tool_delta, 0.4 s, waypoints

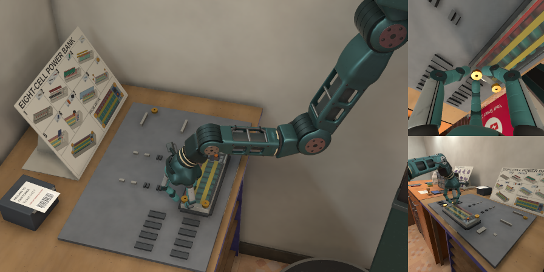R -57 1208 1034, 0 100 0, 100 0 -9, 27, tips 0 -22 152, 19 11 152, -19 11 152. Base. Camera 1267, 0 68 73, 100 0 0

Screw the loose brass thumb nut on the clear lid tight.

R500501500500500503484t500507500i494497500m505497500 B500500500
